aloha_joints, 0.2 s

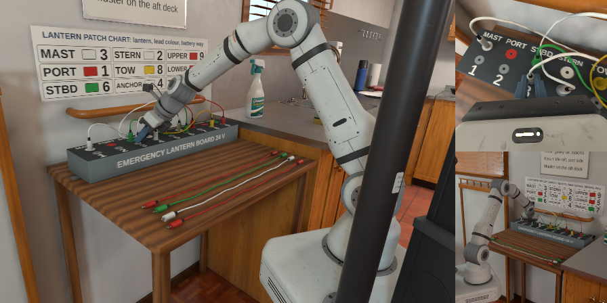R joints -36 29 96 38 19 -50, 595 440 89, 38 52 -76, 81 -59 0, 13. Torso joints 381. Base. Camera -376 521 392, 87 -35 -33, -35 -93 6
[-0.622, 0.514, 1.673, 0.655, 0.340, -0.872, 0.12, 0.381, 0.000, 0.000, 0.000]

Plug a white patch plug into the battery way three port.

[-0.623, 0.515, 1.664, 0.616, 0.357, -0.832, 0.26, 0.381, 0.000, 0.000, 0.000]
